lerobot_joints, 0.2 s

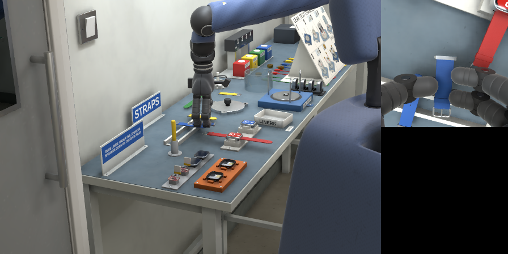R joints 125 23 -123 93 -71 30 23, 823 -120 42, 1 0 -100, -69 72 -1, 13, tips 0 -19 159, 15 17 160, -15 17 160. Torso joints 445. Base. Camera -744 993 768, 77 -52 -36, -57 -82 -3
{"j1.pos": 125.4, "j2.pos": 22.9, "j3.pos": -122.7, "j4.pos": 93.3, "j5.pos": -70.8, "j6.pos": 30.5, "j7.pos": 22.5, "grip.pos": 9, "thumb_x.pos": 0.0, "thumb_y.pos": -19.2, "thumb_z.pos": 159.1, "index_x.pos": 15.2, "index_y.pos": 16.7, "index_z.pos": 160.0, "middle_x.pos": -15.2, "middle_y.pos": 16.6, "middle_z.pos": 160.4, "t1.pos": 444.8, "forward.pos": 0.0, "left.pos": 0.0, "turn_left.pos": 0.0}

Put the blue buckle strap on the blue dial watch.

{"j1.pos": 126.5, "j2.pos": 28.0, "j3.pos": -122.4, "j4.pos": 97.8, "j5.pos": -72.7, "j6.pos": 29.2, "j7.pos": 30.9, "grip.pos": 0, "thumb_x.pos": 0.0, "thumb_y.pos": -8.7, "thumb_z.pos": 153.1, "index_x.pos": 15.2, "index_y.pos": 8.7, "index_z.pos": 156.0, "middle_x.pos": -15.2, "middle_y.pos": 7.1, "middle_z.pos": 156.4, "t1.pos": 445.0, "forward.pos": 0.1, "left.pos": -0.1, "turn_left.pos": 0.0}
